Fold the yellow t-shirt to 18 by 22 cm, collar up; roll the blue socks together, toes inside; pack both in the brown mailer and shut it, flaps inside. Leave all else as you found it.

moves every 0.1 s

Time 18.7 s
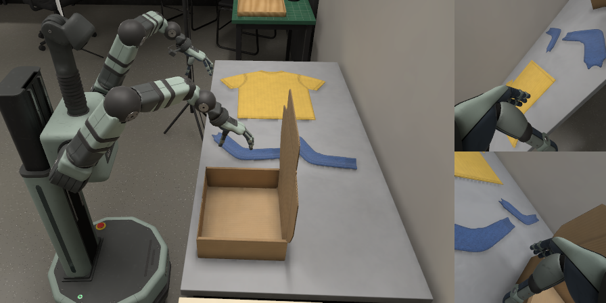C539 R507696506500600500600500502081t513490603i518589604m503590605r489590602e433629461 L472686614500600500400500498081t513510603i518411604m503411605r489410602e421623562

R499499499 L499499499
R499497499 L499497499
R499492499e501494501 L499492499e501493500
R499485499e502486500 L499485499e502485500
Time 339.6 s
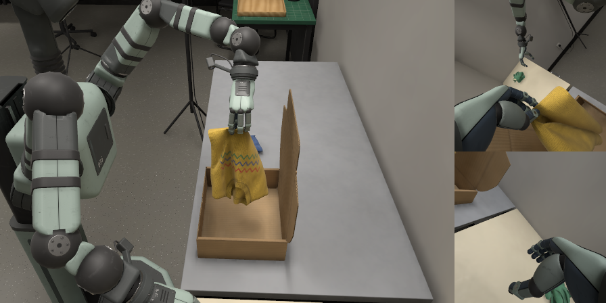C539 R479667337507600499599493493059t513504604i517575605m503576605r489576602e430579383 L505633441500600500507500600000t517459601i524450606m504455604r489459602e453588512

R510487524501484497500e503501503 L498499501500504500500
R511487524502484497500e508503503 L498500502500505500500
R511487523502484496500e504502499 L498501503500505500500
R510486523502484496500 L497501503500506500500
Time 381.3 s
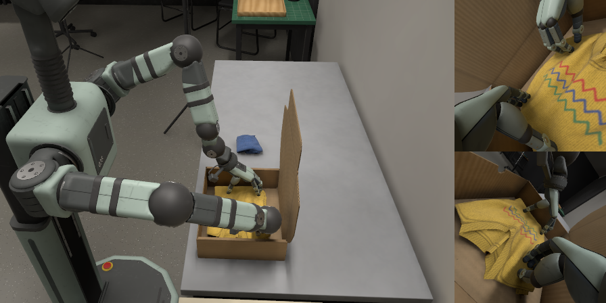C539 R523723437500600507505493600012t513527604i517552606m503552605r490552602e471638382 L514722475500600500400500505081t512510603i518412604m504411605r489411602e471611500

hold
hold
R499494500i501499499m500499500 L500493501
R499486500t500497500i501501499m501501500r500502500 L500486500m500500499
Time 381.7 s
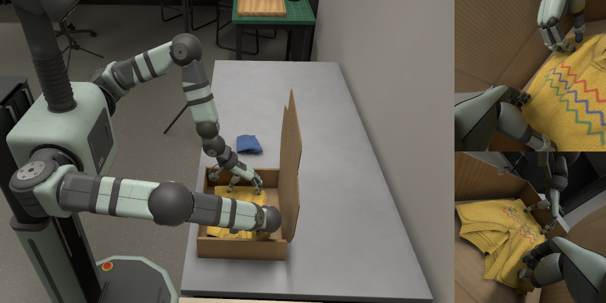C539 R523721437500600507505493600012t513527604i518551605m503552605r490552602e470637382 L515721476500600500400500505081t512510603i518412604m503411606r489411602e471611500

R499480500t500495500i501504499m501504500r500504500 L499481500t500502500i500498500m500498499r500498499
R499477501500501500500t500496500i500504500m500504500 L498479500
R498474500500504500500t500498500i499503501 L498477500500500499500
R497472498500506500500 L498476501500500498500
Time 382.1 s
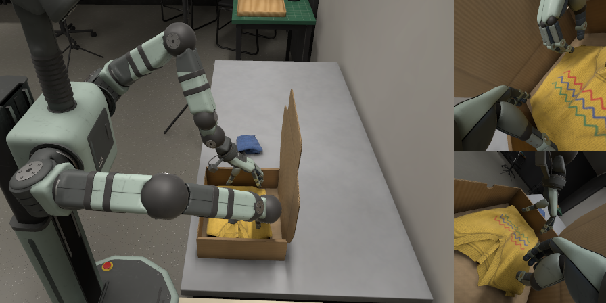C539 R523711437500600507509493599020t512523604i518555605m504556605r490556602e469630380 L514711476501600500400501505081t512512603i518411604m503410605r489409601e467604502

R496469496500507499500 L496475502500500498500
R495468495499508499500t500498500i500502500m500502500r500501500 L495475504500500497500r500501500
R494468494499509500500t500495500i500505500m500505500r500505500 L496479505500500497500t500503498i500495497m500497498r500497499
R494468493500510501500 L497484507500500497500t500507496i500491495m500493496r500493496
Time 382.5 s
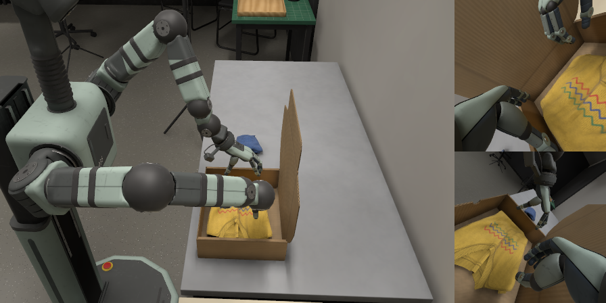C539 R521697434502600506521493598026t512520604i518558605m503559605r490559602e464619375 L513702477505600500400505505081t513513602i518410604m503408604r489408601e461596504

R495469491500513501500 L498488512500499497500t499509495i500488493m500490494r501491495
R496470489499515500500e484482485 L498491517499499496500t498507496i500490494r501493495
R495471488499517500500 L497493524499499496500t498505497i500493495
R494472487499517500500 L497494530500499496500i500496496r500498499
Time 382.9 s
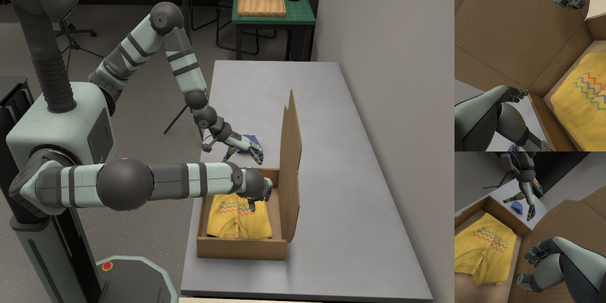C539 R519685429503600505543494590030t512518604i518561605m503561605r490561602e456610368 L513698486510599500401511503081t511521598i517402600m503399599r490400596e458593510

R495473485499518501500 L497494535500499496500t502501499i500497497
R495473484499518501500 L497495539500499496500
R496473484499518501500 L497497540500499496500
R497474484499518500500t500499500i500501500m500501500r500501500 L497497540500499496500t500502499i500498499m500499499r500499499
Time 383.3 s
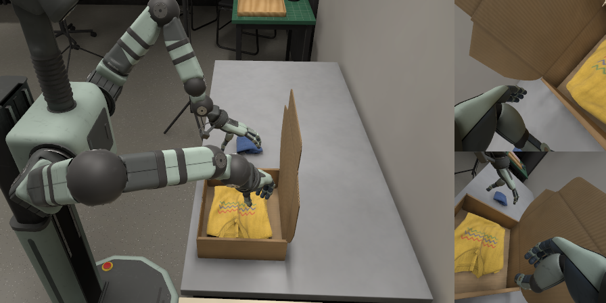C539 R518673422503600504566496575030t512518604i518561605m503561605r490561602e447602363 L512696503517599500401517502081t513521597i518400598m503399599r490399596e455592524

R498475484499518500500t500495500i500505500m500505500r500504500 L498498537500499496500t500505496i500495496m500495496r500495496
R498476485499518501500r500505500 L498499532500499496500t500507494i500493494m500493494r500493494
R499476487499517501500 L498500529500499496500t500505496
R500477488499517501500 L499501527500499496500t500503497
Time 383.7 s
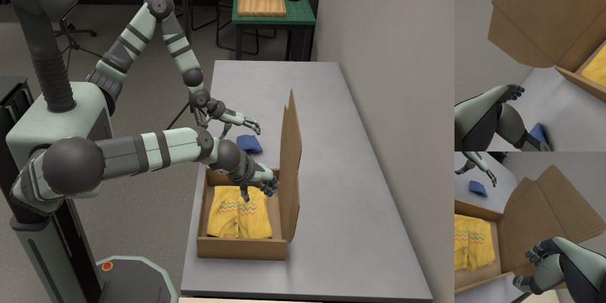C539 R517663415502600502584497555039t512514604i518565605m503565605r490566602e440596362 L512696517523597500403523500081t513528592i518393592m503393593r490392590e449594540

R500478488499517501500 L499502525500499497500e490512528
R500478488499517500500 L500503524500499497500
R500479489499516500500 L501503523500499496500
R500481490500515501500 L501504522
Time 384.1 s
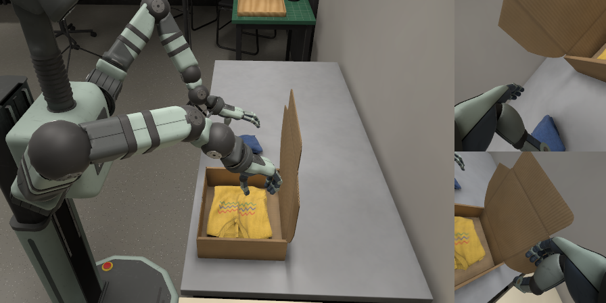C539 R517654410502600501595498532040t512513604i518565605m503566605r490566602e436591365 L513698527527596500404527499081t513529591i518393592m503392593r490392590e445599551

R500482490500514501500e497494508 L501504520500499497500
R501483490499514501500e498494509 L501504518500499497500
R501485492499513500500 L501505516501500497500
R501486493500512500500 L501505515501500498500
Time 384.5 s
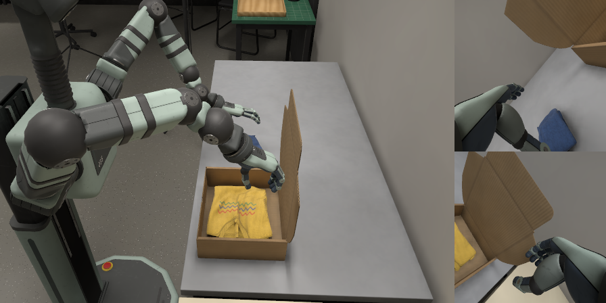C539 R518647407501600500599499512040t512513604i518565605m503566605r490566602e434587369 L514700535531595501405531499081t513529591i518393592m503392593r490392590e441604558

R501488493500511500500 L500505513500499498500
R501489493499510500500 L501504511500499498500
R500491494499508501500 L501504509500500498500
R500492495500507501500 L500503508500500498500
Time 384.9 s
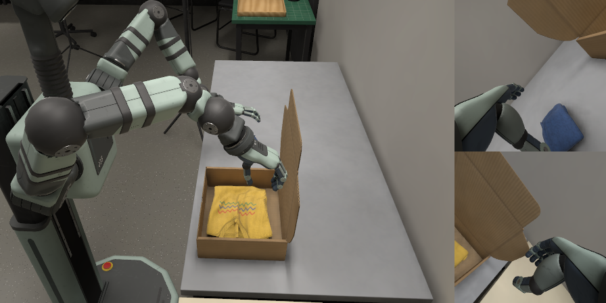C539 R519642405500600500600500498040t512513604i518565605m503566605r490566602e433585373 L515702540534594501406534498081t513529591i518393592m503392593r490392590e440608561

R500495497500504500500
R499498498 L499500501
hold
hold
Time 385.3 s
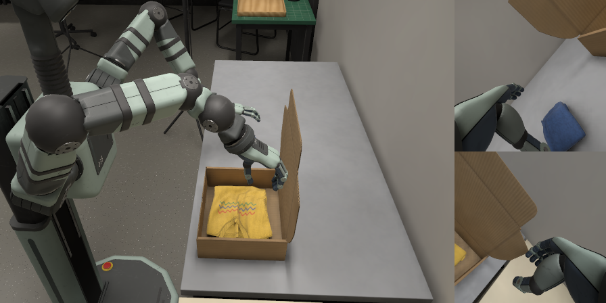C539 R519642404500600499600500495040t512513604i518565605m503566605r490566602e433585374 L515702541534594501406534498081t513529591i518393592m503392593r490392590e440609562

hold
L499499499
hold
L499499498
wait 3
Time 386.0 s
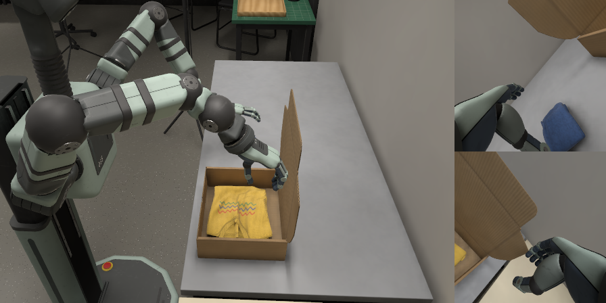C539 R519642404500600499600500496040t512513604i518565605m503566605r490566602e433585374 L515702541534594501406534498081t513529591i518393592m503392593r490392590e440609562

L502503500500501501500t500499501r500501502
L506507500500501503500t500497502
L508512501500502504500t500499501m500501501r500501501
L509515500500503504500m501500500
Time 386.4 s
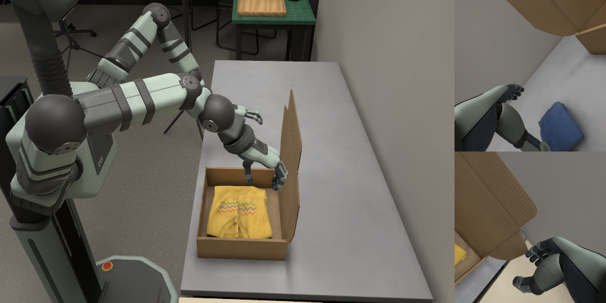C539 R519642404500600499600500496040t512513604i518565605m503566605r490566602e433585374 L517706541531595500405531500081t513527592i518393592m503392593r490393591e443610561

L509518500500503505500t500497502i500501501m500501500
L508519501500503506500t500501500i500500501m500501501r500502501
L504520501500502505500t500497503i500503503m500504504r500505504
L502520500500502505500i500505504
